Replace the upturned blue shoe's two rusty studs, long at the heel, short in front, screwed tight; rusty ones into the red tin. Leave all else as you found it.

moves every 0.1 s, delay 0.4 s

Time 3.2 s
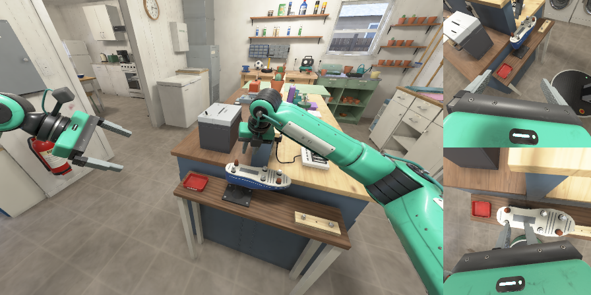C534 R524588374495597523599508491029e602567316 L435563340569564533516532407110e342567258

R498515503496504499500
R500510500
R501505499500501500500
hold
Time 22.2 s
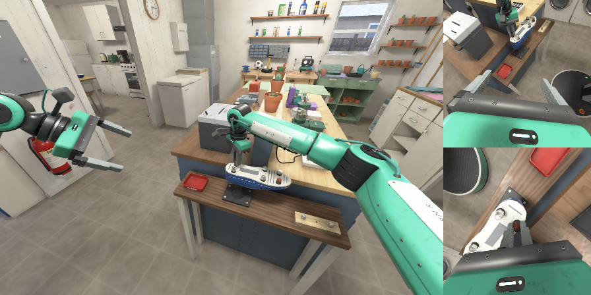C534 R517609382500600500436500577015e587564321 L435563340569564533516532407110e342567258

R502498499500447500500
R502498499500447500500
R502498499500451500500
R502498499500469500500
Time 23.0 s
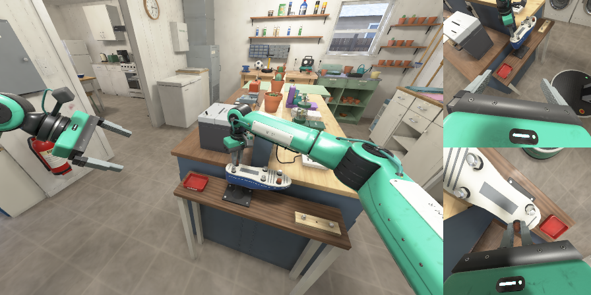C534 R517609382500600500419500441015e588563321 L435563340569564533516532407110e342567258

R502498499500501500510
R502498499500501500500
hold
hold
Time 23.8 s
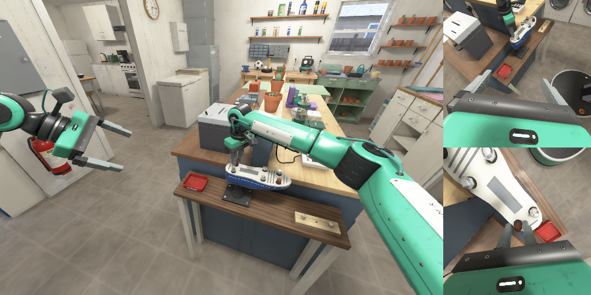C534 R517609382500600500422500438025e588562321 L435563340569564533516532407110e342567258

R501499499500553500500
R501499499500553500500
R501499499500553500500
R501499499500553500500
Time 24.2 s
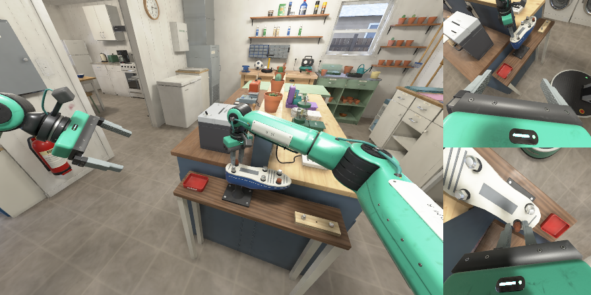C534 R517609382500600500403500474025e587564321 L435563340569564533516532407110e342567258

R501499498500553500500
R501500498501553500500
R501500499501553500500
R501499499500553500500
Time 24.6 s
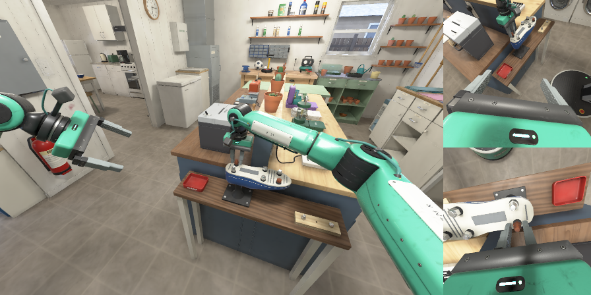C534 R517609382500600499413500550025e587564321 L435563340569564533516532407110e342567258

R500499499500552500500
R500499499500552500500
R501499498500553500500
R501499498500553500500e498506500
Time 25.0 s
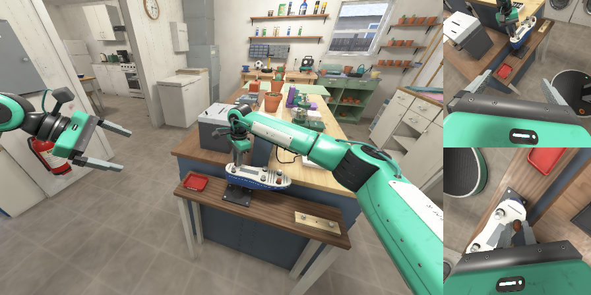C534 R517609382500600500465500594025e588565321 L435563340569564533516532407110e342567258

R501500499500549500500
R501500499500531500500
hold
R501498499501502500500
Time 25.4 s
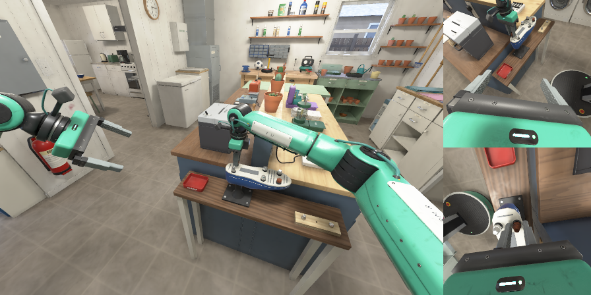C534 R517609382500600500541500591025e587565321 L435563340569564533516532407110e342567258

R501498499501500500475
R501499499
hold
hold
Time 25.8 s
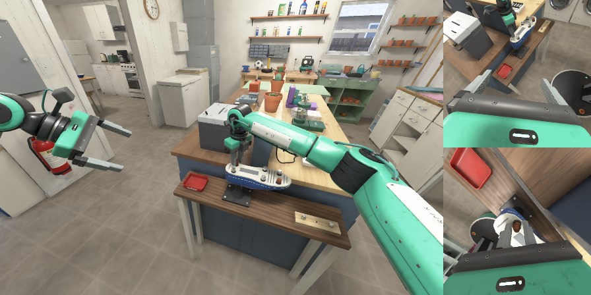C534 R517610382500600500578501562025e587567321 L435563340569564533516532407110e342567258

R501499499500496500500
R501499499500478500500
R501499499500459500500
R501499499500449500500
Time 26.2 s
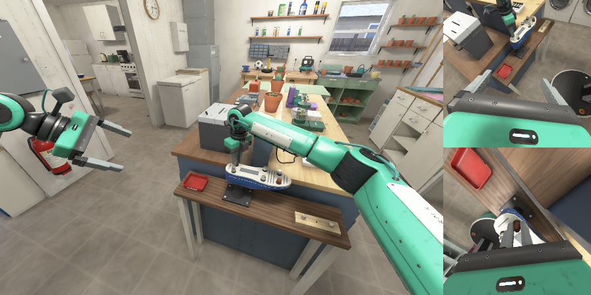C534 R517609382500600500578500562015e587567321 L435563340569564533516532407110e342567258

R501499499500447500500
R501499499500447500500
R501499499500447500500
R502499499500448500500
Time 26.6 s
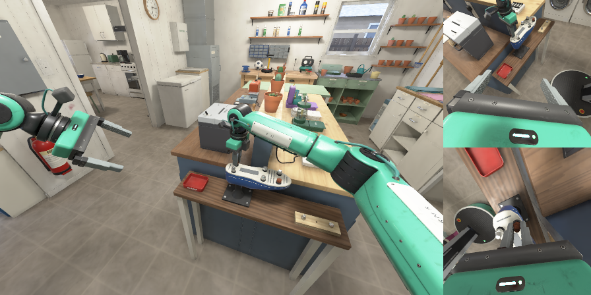C534 R517609382500600500547500588015e587566321 L435563340569564533516532407110e342567258

R502499499500448500500
R502499499500447500500
R501499499500447500500
R501499499500447500500
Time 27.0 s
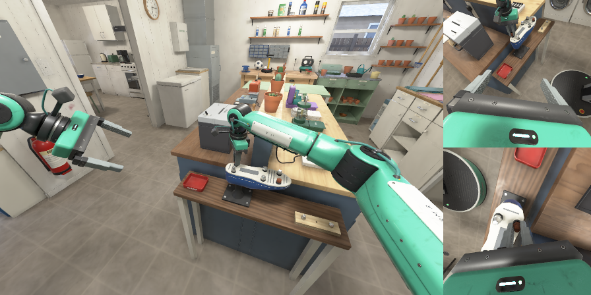C534 R517609382500600500462500592015e587565321 L435563340569564533516532407110e342567258

R501498499500447500500
R502498499500447500500
R502498499500447500500
R502498499500447500500
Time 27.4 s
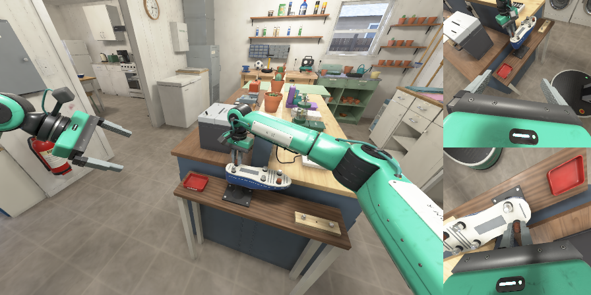C534 R517609382500600500408500538015e588564321 L435563340569564533516532407110e342567258

R502498499500451500510
R502498499500469500500
hold
hold
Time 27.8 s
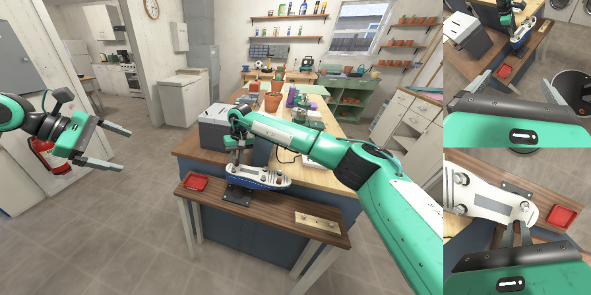C534 R517609382500600500408500461015e588563321 L435563340569564533516532407110e342567258

R500499499500504500500
R500499499500522500500
R500499499500541500500
R501500498500551500500
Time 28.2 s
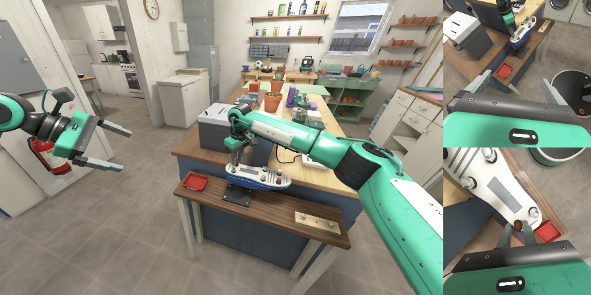C534 R517609382500600500422500438025e588563321 L435563340569564533516532407110e342567258

R501500498500553500500
R501499499500553500500e496507501
R501499499500552500500
R501500499500553500500
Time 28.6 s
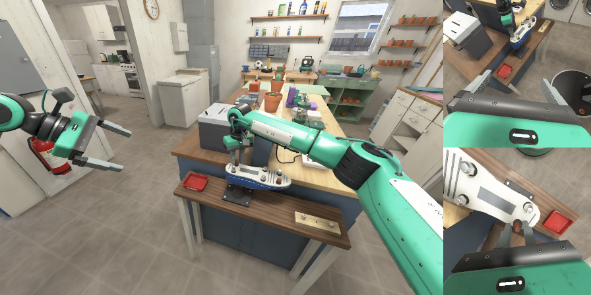C534 R517609382500600499401500484025e587563321 L435563340569564533516532407110e342567258

R501499499500553499500
R501499498500553500500
R501499498501553500500
R501500499501553500500
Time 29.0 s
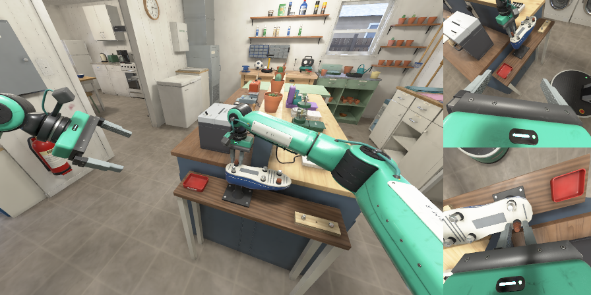C534 R517609382500600499419500559025e587565321 L435563340569564533516532406110e342567258

R501499499500552500500
R501499499500553500500
R500499499500553500500
R500499498500553500500
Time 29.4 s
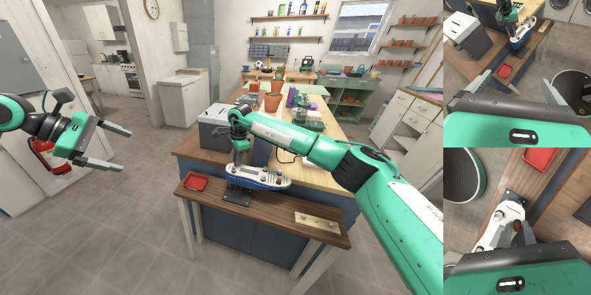C534 R517609382500600500484500599025e587566321 L435563340569564533516532407110e342567258

R501499498500549500500
R501499499501531500500
hold
R501499499500501500500
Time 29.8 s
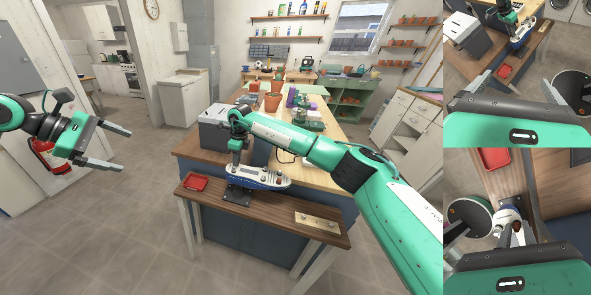C534 R517609382500600500559500581025e587566321 L435563340569564533516532407110e342567258

R501499499500500500475
hold
hold
hold
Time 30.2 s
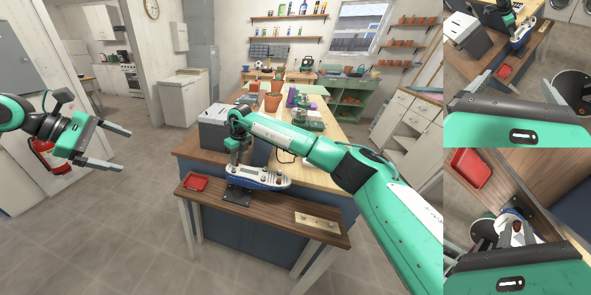C534 R517610382500600500578500562025e587567321 L435563340569564533516532407110e342567258

R501499499500496500500
R501499499500478500500
R501499499500459500500
R501498499500449500500
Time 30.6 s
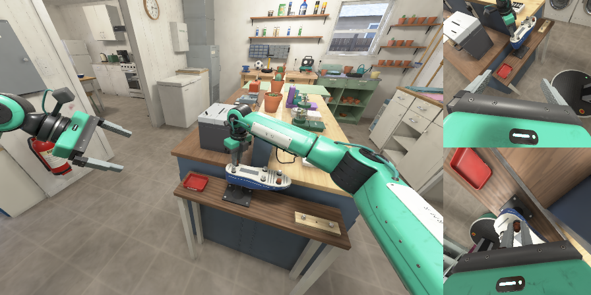C534 R517610382500600500578500562015e587567321 L435563340569564533516532407110e342567258

R502498499500447500500
R502498499500447500500
R502498499500448500500
R502498499500447500500
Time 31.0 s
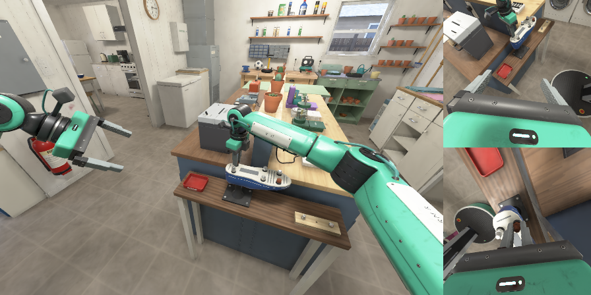C534 R517610382500600500538500592015e587566321 L435563340569564533516532407110e342567258

R502498499500447500500
R502498499500447500500
R502498499500447500500
R502498499500448500500
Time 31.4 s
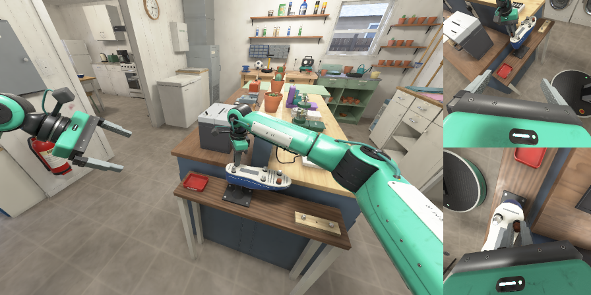C534 R517609382500600500462500592015e588565321 L435563340569564533516532407110e342567258

R502498499500448500500
R502498499500447500500
R502498499500447500500
R502498499500447500500
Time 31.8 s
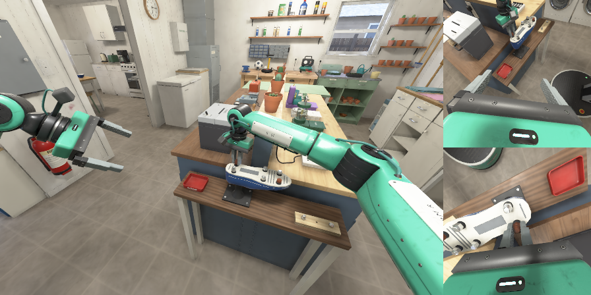C534 R517609382500600500412500547015e588564321 L435563340569564533516532407110e342567258

R502498499500451500500
R502498499500469500500
hold
hold
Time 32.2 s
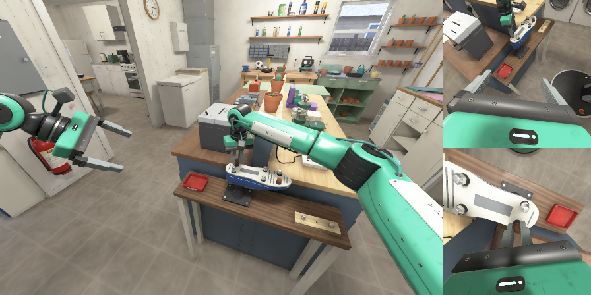C534 R517609382500600500408500462015e588563321 L435563340569564533516532407110e342567258

R502498499500500500500
hold
hold
R501498499500501500510
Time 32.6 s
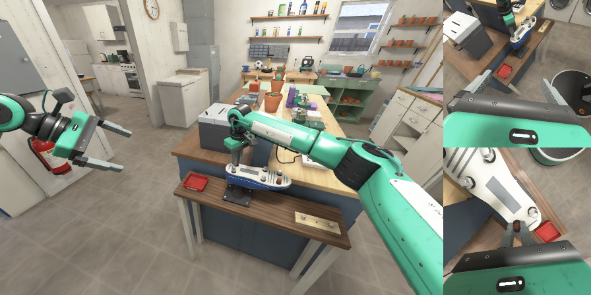C534 R517609382500600500422500438015e588563321 L435563340569564533516532407110e342567258

hold
R501498499
hold
R501499499500504500500
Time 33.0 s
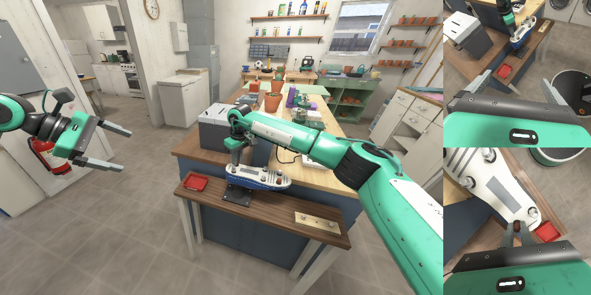C534 R517609382500600500422500437024e588563321 L435563340569564533516532407110e342567258

R501499499500522500500
R501499499501541500500
R501499498501551500500
R501499498500553500500e497506501
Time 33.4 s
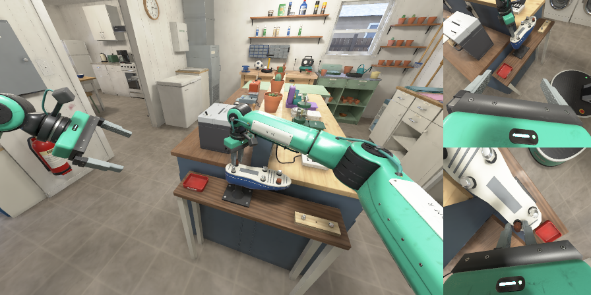C534 R517609382500600499420500440025e587563321 L435563340569564533516532407110e342567258

R501499499500553500500
R500500499500553500500
R500499499500553500500
R501499498500553500500
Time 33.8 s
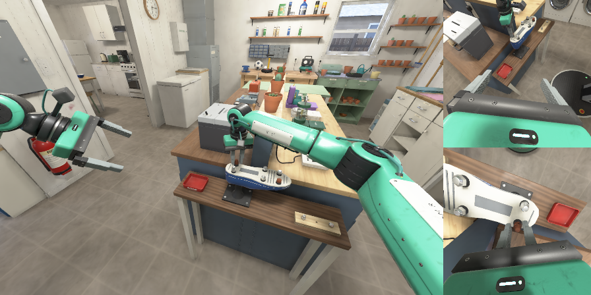C534 R517609382500600500400500504025e587563321 L435563340569564533516532407110e342567258

R501499498500552500500
R501499499500553500500
R501500499501553500500
R501500499501552500500
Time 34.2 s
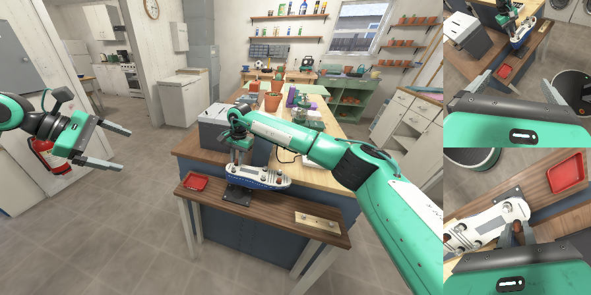C534 R517609382500600499425501566025e587564321 L435562340569564533516532407110e342567258

R501499499500553500500
R501499499500553500500
R501499498500553500500
R501499498501549500500
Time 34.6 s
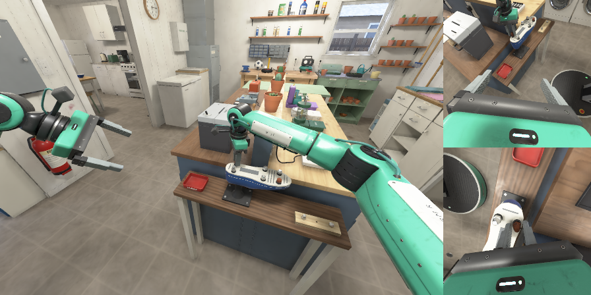C534 R517609382500600500503500600025e587565321 L435562340569564533516532407110e342567258

R501499499501531500500
R501499499500511500500
hold
R500499499500500500475
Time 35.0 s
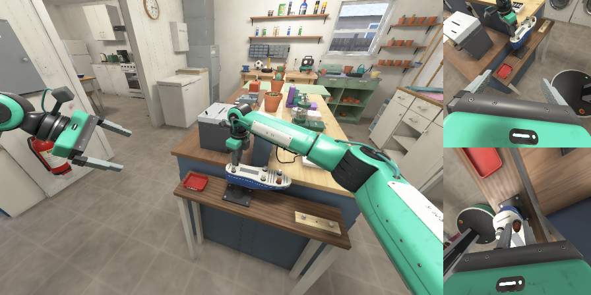C534 R517609382500600500572500570025e587565321 L435562340569564533516532407110e342567258

hold
hold
hold
R501499499500496500500
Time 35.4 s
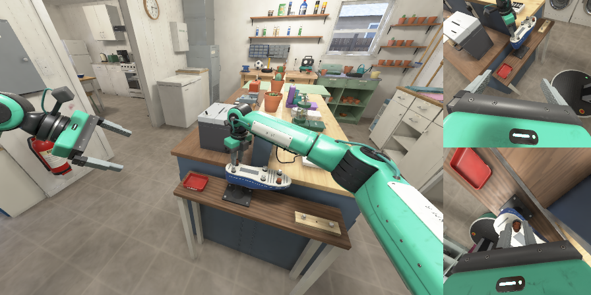C534 R517609382500600500578500562016e587565321 L435562340569564533516532407110e342567258

R501499499500478500500
R501499499500459500500
R501499499500449500500
R501499499500447501500
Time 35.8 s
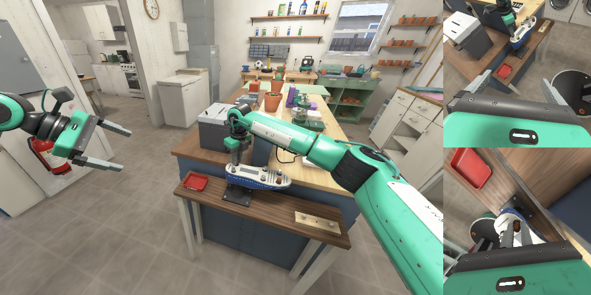C534 R517609382500600500577500564015e587565321 L435562340569564533516532407110e342567258

R501499499500447501500
R501499499500447500500
R501499499500448500500
R501499499500448500500
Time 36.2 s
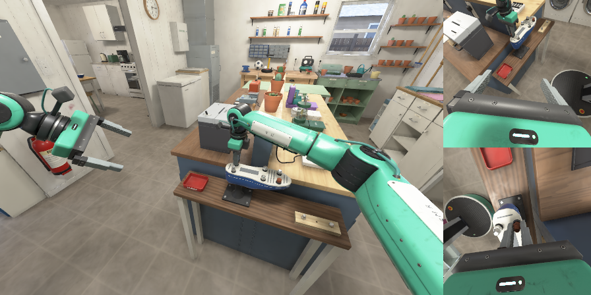C534 R517609382500600500520500598015e587564321 L435562340569564533516532407110e342567258

R501498499500447500500
R501498499500447500500
R502498499500447500500
R502498499500447500500
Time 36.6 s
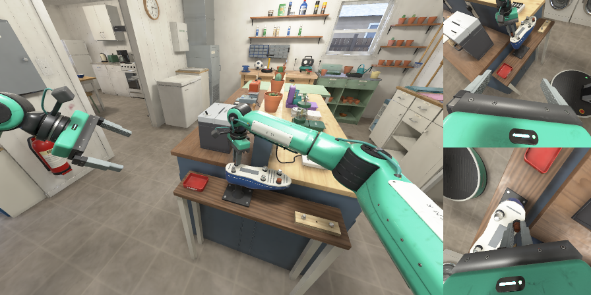C534 R517609382500600500445500583015e587564321 L435562340569564533516532407110e342567258

R502498499500447500500
R501498499500447500500
R501498499500447500500
R501498499500451500510
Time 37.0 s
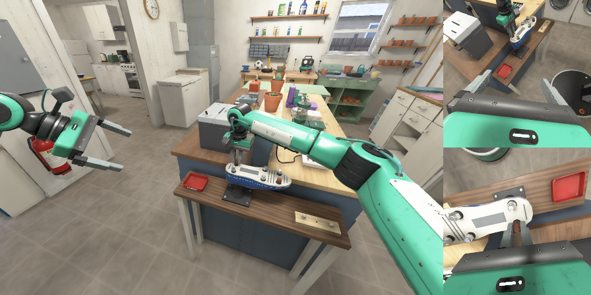C534 R517609382500600500404500529015e588563321 L435562340569564533516532406110e342567258

R502498499500469500500
hold
hold
R500499499500504500500
